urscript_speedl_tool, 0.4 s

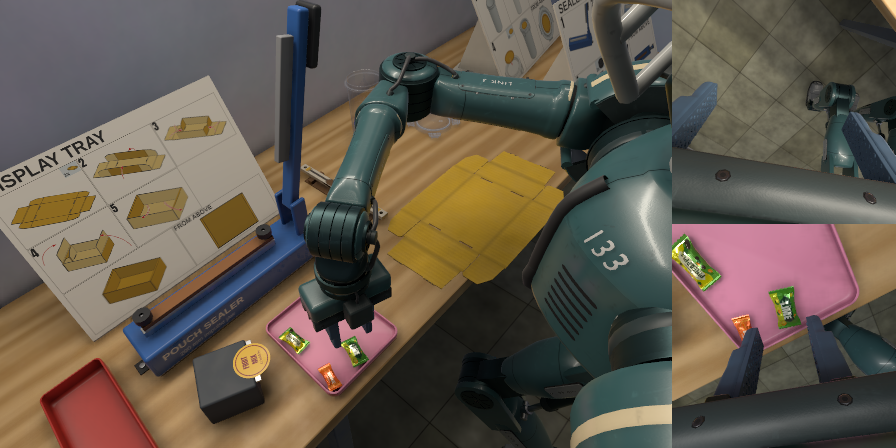R -32 558 335, 0 100 0, 90 0 44, 39. L -115 461 -18, 0 100 0, 31 0 95, 110. Base. Camera 630, -7 71 70, 100 9 0

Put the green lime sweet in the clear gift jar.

speedl(in_tool([0.003, 0.004, 0.058, 0.00, 0.00, 0.02]), a=5) # right
rq_move(164) # right
speedl(in_tool([0.000, 0.000, 0.000, 0.00, 0.00, 0.00]), a=5) # left
rq_move(0) # left
set_base([0.000, 0.000, 0.000])
